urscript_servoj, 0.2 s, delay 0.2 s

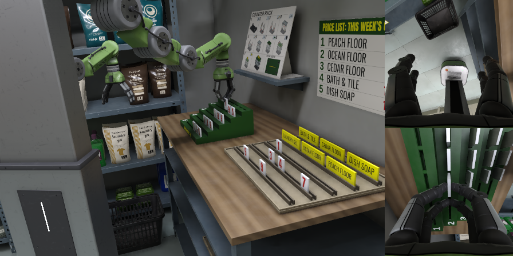R joints 24 53 0 49 135 127 -5, 626 -441 155, -1 0 -100, -43 90 1, 1, tips 19 -7 147, 18 9 146, -18 7 146, -18 -4 146. L joints -10 34 28 44 49 -134 149, 639 102 167, 0 0 -100, 0 -100 0, 126, tips 18 74 147, 18 -74 147, -18 -74 147, -18 74 147. Torso joints 794. Base. Camera -852 -596 503, 93 20 -31, 18 -98 -9
servoj([0.4206, 0.9215, -0.0080, 0.8576, 2.3531, 2.2190, -0.0844]) # right
rq_move(253) # right
set_thumb([0.019, -0.007, 0.147]) # right
set_index([0.018, 0.009, 0.146]) # right
set_middle([-0.018, 0.007, 0.146]) # right
set_ring([-0.018, -0.004, 0.146]) # right
servoj([-0.1691, 0.5974, 0.4827, 0.7618, 0.8596, -2.3300, 2.5999]) # left
rq_move(0) # left
set_thumb([0.018, 0.074, 0.147]) # left
set_index([0.018, -0.074, 0.147]) # left
set_middle([-0.018, -0.074, 0.147]) # left
set_ring([-0.018, 0.074, 0.147]) # left
set_torso([0.794])
set_base([0.000, 0.000, 0.0000])

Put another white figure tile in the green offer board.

servoj([0.4216, 0.9161, -0.0239, 0.8560, 2.3832, 2.1717, -0.0491]) # right
rq_move(255) # right
set_thumb([0.019, 0.003, 0.142]) # right
set_index([0.018, -0.006, 0.140]) # right
set_middle([-0.018, -0.007, 0.139]) # right
set_ring([-0.018, 0.010, 0.138]) # right
set_base([0.000, 0.000, 0.0001])
